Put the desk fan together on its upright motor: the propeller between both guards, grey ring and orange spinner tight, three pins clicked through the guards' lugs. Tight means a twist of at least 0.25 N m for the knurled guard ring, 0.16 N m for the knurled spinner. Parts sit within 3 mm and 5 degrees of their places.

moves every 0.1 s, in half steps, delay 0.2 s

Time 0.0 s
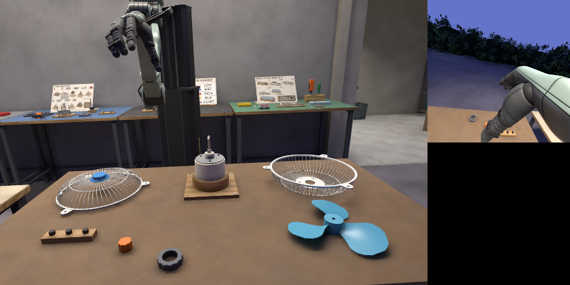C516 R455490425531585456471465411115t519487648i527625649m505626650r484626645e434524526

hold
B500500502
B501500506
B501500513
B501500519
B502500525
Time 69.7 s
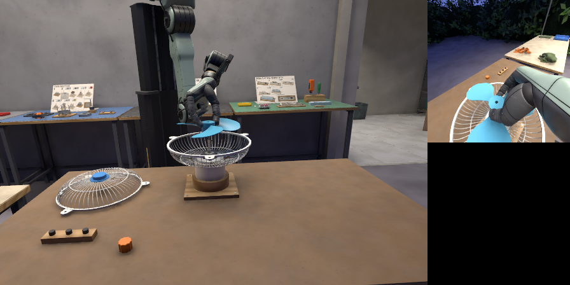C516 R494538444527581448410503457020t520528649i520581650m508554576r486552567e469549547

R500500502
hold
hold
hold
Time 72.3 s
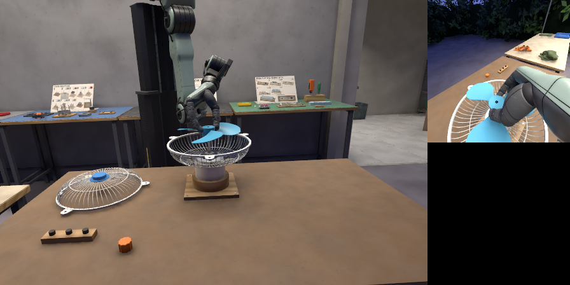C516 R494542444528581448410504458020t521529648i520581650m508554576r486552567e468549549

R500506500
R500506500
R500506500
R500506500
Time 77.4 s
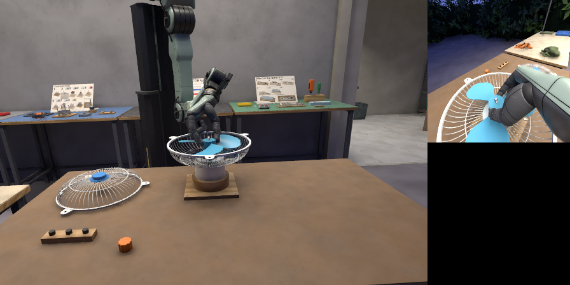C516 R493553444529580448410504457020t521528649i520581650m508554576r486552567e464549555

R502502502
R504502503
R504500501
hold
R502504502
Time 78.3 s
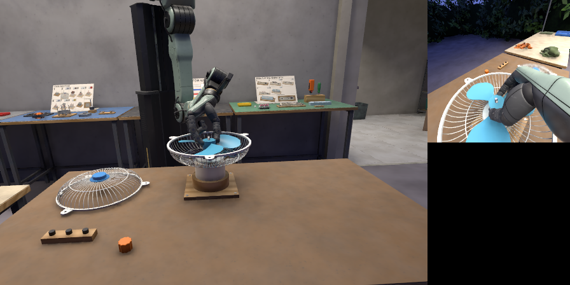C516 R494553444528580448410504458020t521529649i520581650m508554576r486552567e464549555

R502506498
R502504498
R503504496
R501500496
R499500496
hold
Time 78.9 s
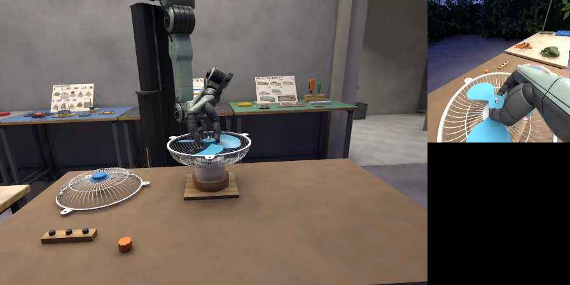C516 R494553444528581448410504458020t521529649i520581650m508554576r486552567e464549555

R498500500
R498500498
R498502498
R498504498
R500506500
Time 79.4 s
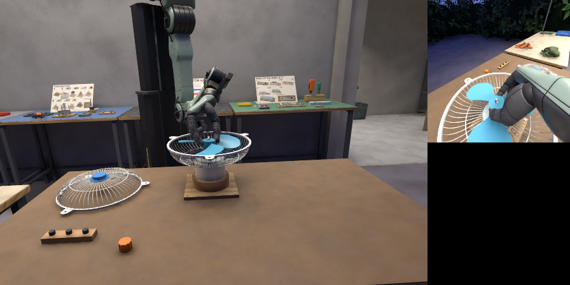C516 R494553444528581448410505457020t520528649i520581650m508554576r486552567e465549554

hold
R498506498
R496504499
R496502501
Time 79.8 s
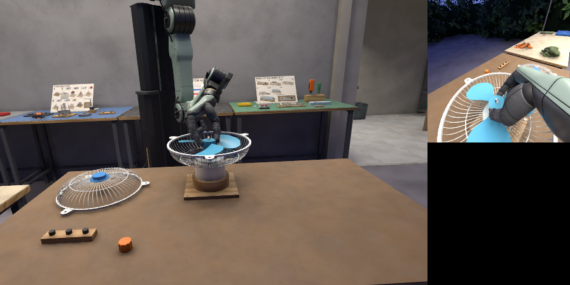C516 R494553444529580448410505457020t520529649i520581650m508554576r486552567e464549555

R496502501
R495500503
hold
R498502500
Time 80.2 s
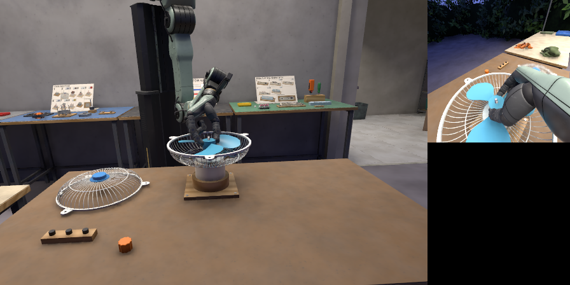C516 R493553444529581448410505457020t521528649i520581650m508554576r486552567e464549555

R500504500
R500506500
R498506500
R498506502
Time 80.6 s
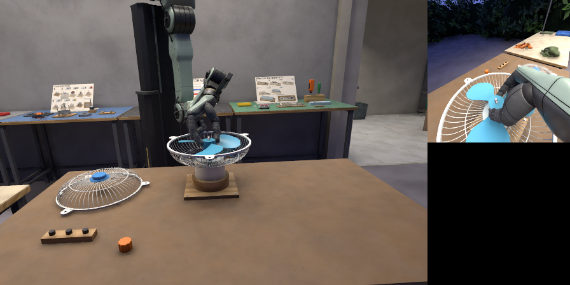C516 R493553444528580448410504457020t521528649i520581650m508554576r486552567e464549555

R499504504
R499504506
R499502506
R501500506
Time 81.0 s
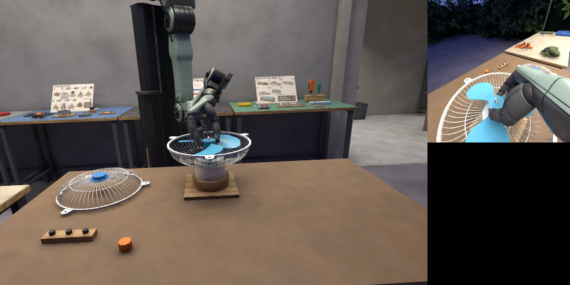C516 R493553444529580448410504457020t521528649i520581650m508554576r486552567e464549555

R501500504
R500502502
R500504502
R500506502
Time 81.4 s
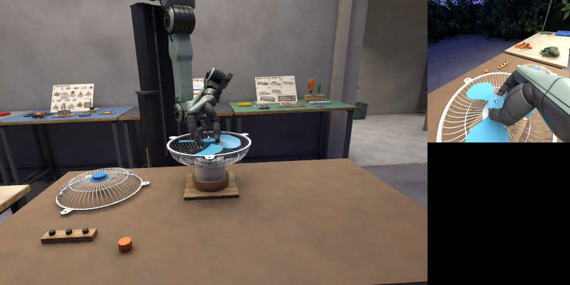C516 R493553444528581448410504458020t521528649i520581650m508554576r486552567e464549555

hold
R502506502
R504504503
R505502505
hold
R506500503
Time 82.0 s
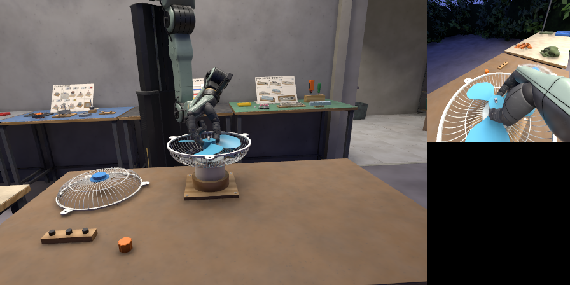C516 R494553444528580448410504458020t522529649i520581650m508554576r486552567e464549555

R504502501
hold
R502504500
R502506500
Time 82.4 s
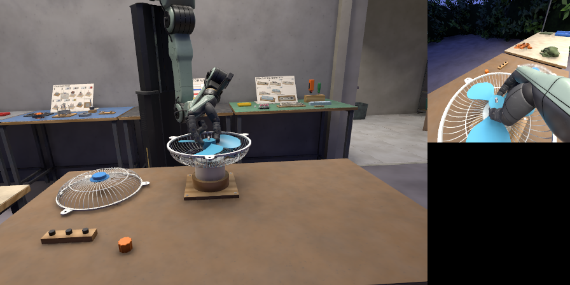C516 R494553444528581448409504458019t521529649i520582650m508554576r486552567e464549555

hold
R504506501
R506504499
R507504497
R507502497
R504500499
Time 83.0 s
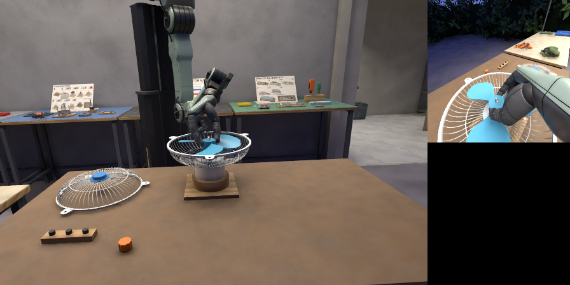C516 R494553444528581448409504458019t521530649i520582650m508554576r486552567e464549555

R502502498
R502504498500500500500
R502506500
hold
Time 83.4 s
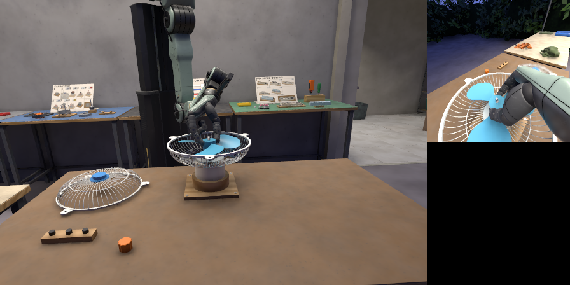C516 R494553444528581448409504458019t520530649i520582650m508554576r486552567e465549554

R502506498
R503504496
R501504494
R501504494
R499500494
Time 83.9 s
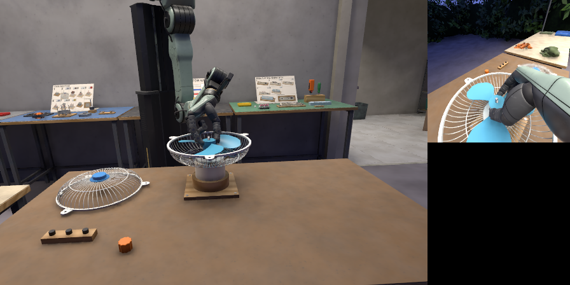C516 R494553444528581448409504458019t520529649i520582650m508554576r486552567e465549554

R501502496
hold
R500504498
R500506498
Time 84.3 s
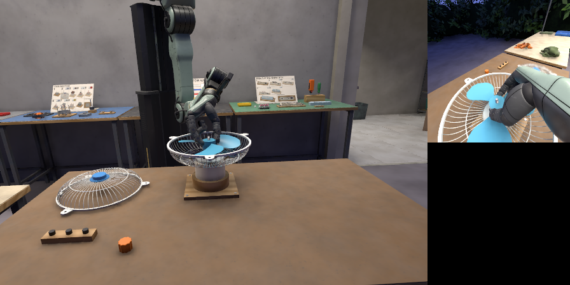C516 R494553444528581448409504458020t520529649i520582650m508554576r486552567e465549554

hold
hold
R497504495
R495504495
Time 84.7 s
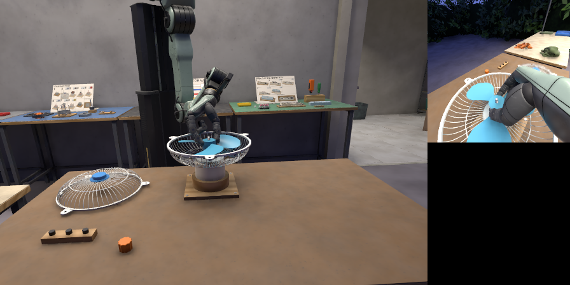C516 R494553444528581448409504458020t520529649i520582650m508554576r486552567e465549554

R497502495t502523494
R496500497
R496502499
R498504500
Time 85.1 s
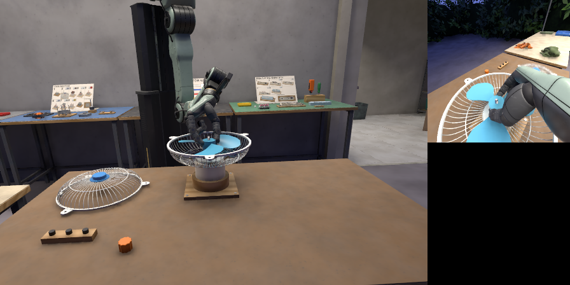C516 R493553444528581448410505458020t520528649i520580650m508554576r486552567e465549554

hold
R498506500
hold
R496504499
R496502499
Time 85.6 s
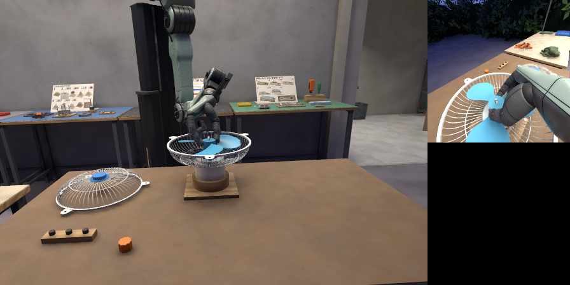C516 R493553444528580448410504458020t521528649i520580650m508554576r486552567e464549555

R498504500
R500504500
R500506502
hold
R498506500
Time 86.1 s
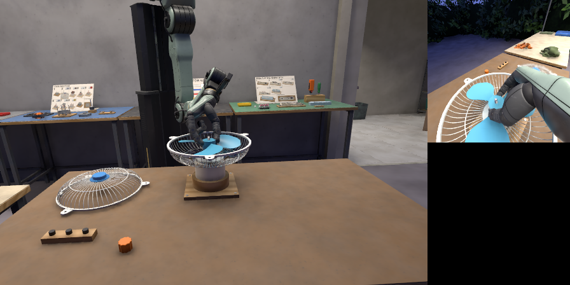C516 R493553444528580448410504458020t522528649i520580650m508554576r486552567e464549555

R498504502
hold
R500504502
R500506502
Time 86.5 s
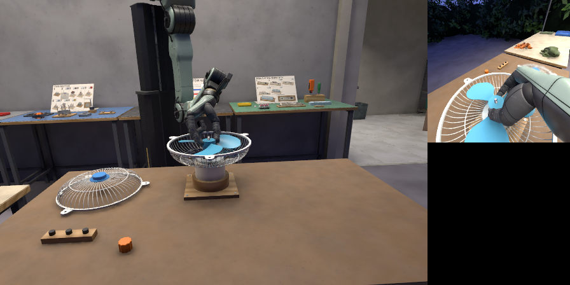C516 R493553444528580448410504458020t522528649i520580650m508554576r486552567e464549555

hold
R500508500
R500506502
R499504504
R500504502
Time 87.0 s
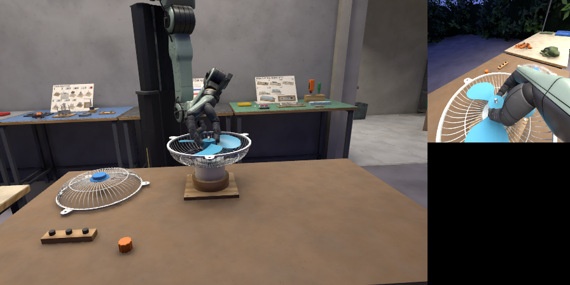C516 R493553444528580448409504458020t522528649i520580650m508554576r486552567e464549555

hold
R500506500t498523494
hold
hold
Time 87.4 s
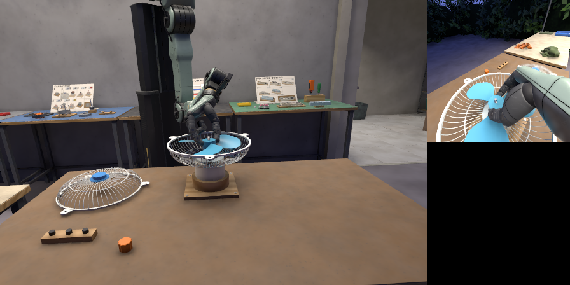C516 R493553444528580448409504458020t522528649i520580650m508554576r486552567e464549555

R500504502
R499502504
R500504502
hold
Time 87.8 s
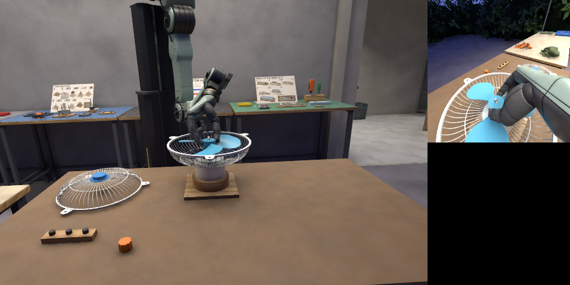C516 R493553444528580448409504458020t522528649i520580650m508554576r486552567e464549555

R502506502
R502508500
hold
R501506504
R503504507
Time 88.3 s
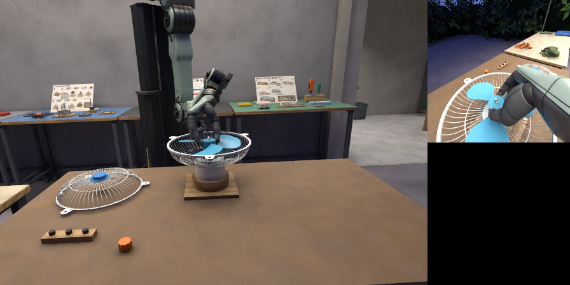C516 R493553444528580448409504458020t522528649i520580650m508554576r486552567e464549555

R503504507
R503502509
R503500505
R502504502
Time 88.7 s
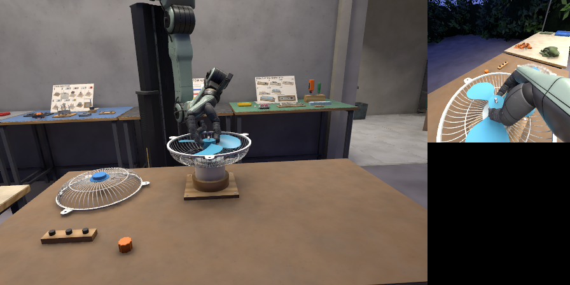C516 R493553444528580448409504458020t522529649i520581650m508554576r486552567e464549555

hold
R502506502
R502508500
R502506502
R503504505
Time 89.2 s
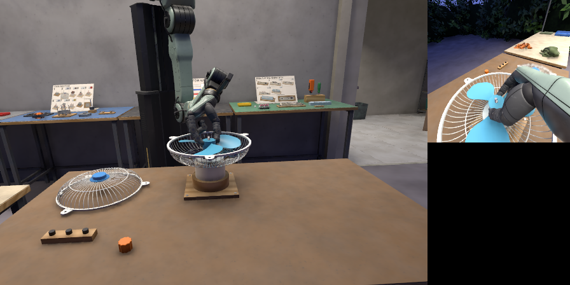C516 R494553444528580448409504458020t521529649i520581650m508554576r486552567e464549555

R506504503
R504504501
R502506500
hold
R502508500
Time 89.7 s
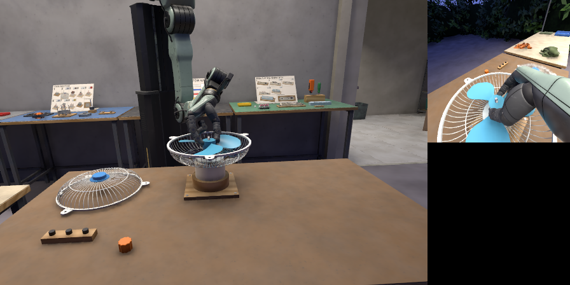C516 R494553444528581448409504458020t521529649i520582650m508554576r486552567e464549555

hold
R504506501
R508504501
R508504503
R508502503
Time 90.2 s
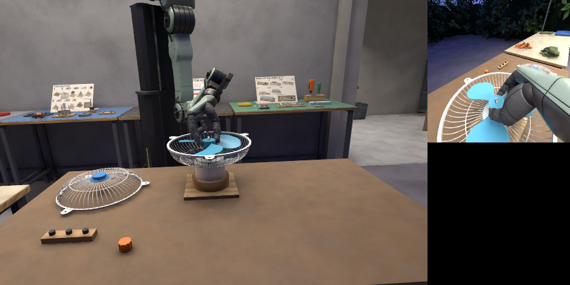C516 R494553444528580448409504458020t521529649i520582650m508554576r486552567e464549555

R506502499
R505504497
hold
R502506498
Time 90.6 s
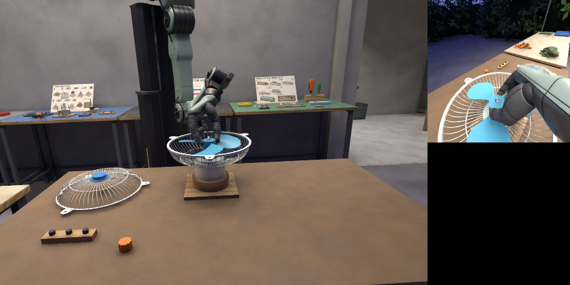C516 R494553444528581448409504458019t520530648i520582650m508554576r486552567e465549554

R502508498
R504506499i504477493
R507504497
R509504497
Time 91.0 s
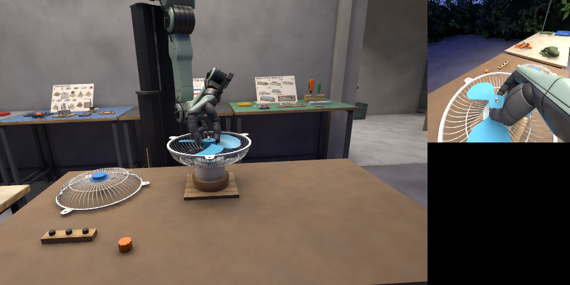C516 R494553444528580448409504458019t520530648i520582650m508554576r486552567e464549554

R509502497
R507500495
R503502496
R503504496
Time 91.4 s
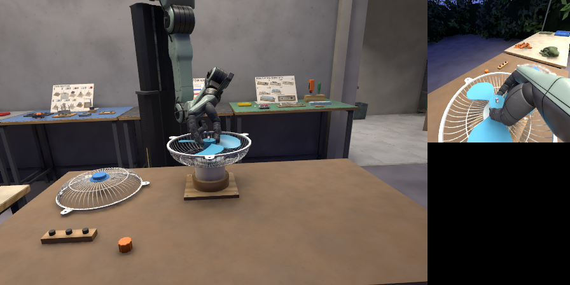C516 R494553444528581448409504458019t520530648i520583650m508554576r486552567e465549554

R503506496
R502506498
R502508498
R503506496
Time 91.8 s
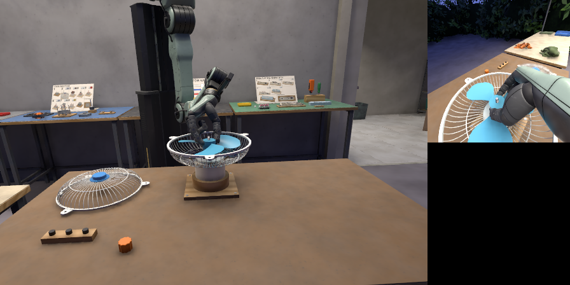C516 R494553444528581448409504458019t519530648i520582650m508554576r486552567e465549554

hold
hold
R500500498
hold
hold
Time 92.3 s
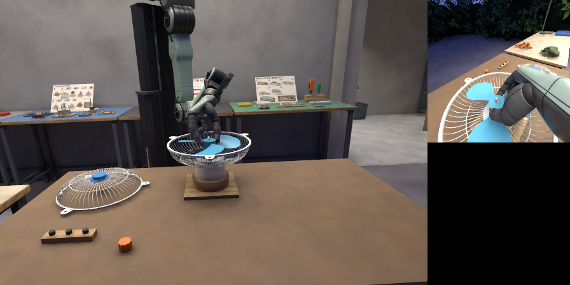C516 R494553444528581448409505458019t520530648i521582650m508554576r486552567e465549554

Rt502521495
R500500500
hold
hold
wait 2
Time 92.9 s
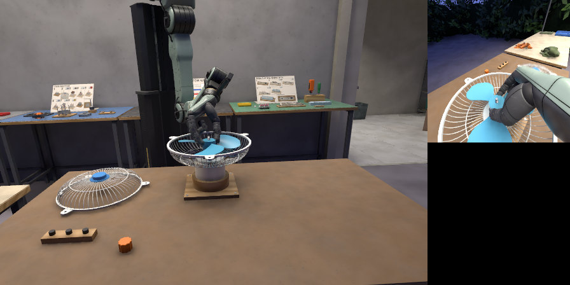C516 R494553444528581448409504458020t520529648i521582650m508554576r486552567e465549554

Rt501511498i501489498
Rt500501500i500499500
Rt500499500i500501500
hold
Rt500499500i500500499
Ri500501500
Rt500495500i500505500m500500501r500500501
Rt500493499i500507500m500499506r500498505
Rt500494500i500505500m500500507r500499506
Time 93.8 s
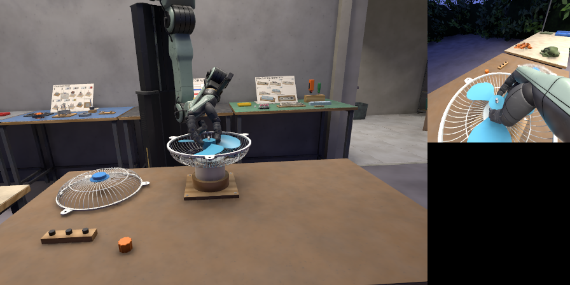C516 R494553444528581448409504458023t520527649i520584650m508554576r486552567e465549554

Rt500498500m500500507r500499506
R500498502t500498500i499502500m500500507r500499506
R499492504i499503500m500499506r500498505
R496480509r500499504
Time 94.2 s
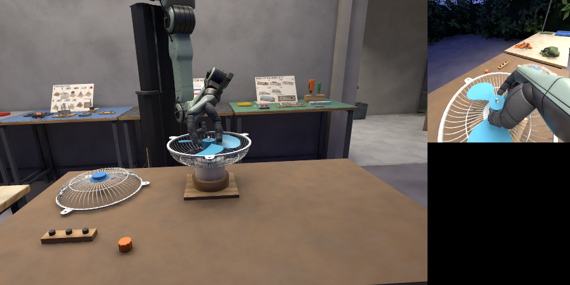C516 R494553444528581448409504458033t519520648i520591650m508553582r486550573e465549554

R493462517
R484450501504496503500
R471448468509488506500
R459458436513482508500
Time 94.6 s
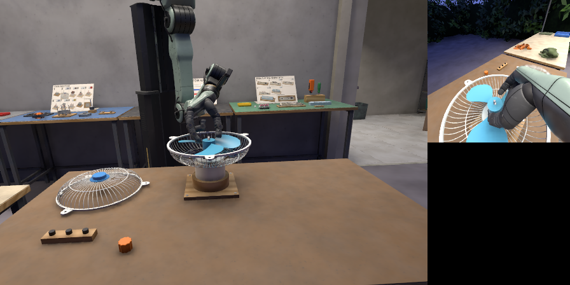C516 R493548446528581448409504458035t519519648i519593650m508552589r486549579e465549554

R452476416514478511500
R448492407516474511500t500504500i500497500
R446502407516474513500t500505500i500495500
R447508409514476515500
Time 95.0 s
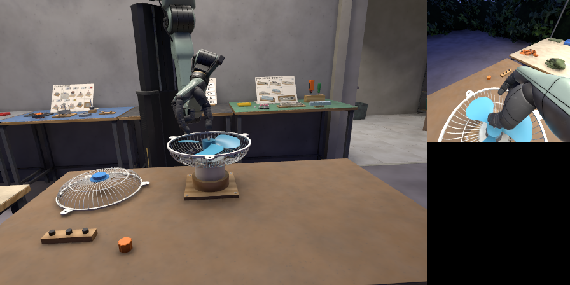C516 R486540437529585457414504449035t519519648i519593650m508552589r486549579e470548539

R449510410513474517500
R451518410511474516500t501509499i502491499m500500498r500500498
R453532412511478516500t500501500i500499500m500500501r500500501
R456546419509480516500t500505500i500494500m499500500r500499500
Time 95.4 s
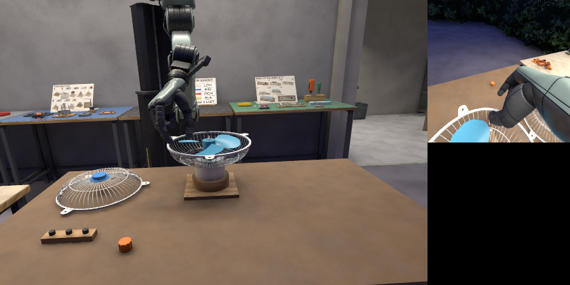C516 R473541415527593476428503431028t519524648i519589650m508552589r486549579e469543519

R459558425508480514500t499496501i499503501m499500501r500500501
R462566430506480513500
R464568430505480515500
R464568430503482515500t500499500
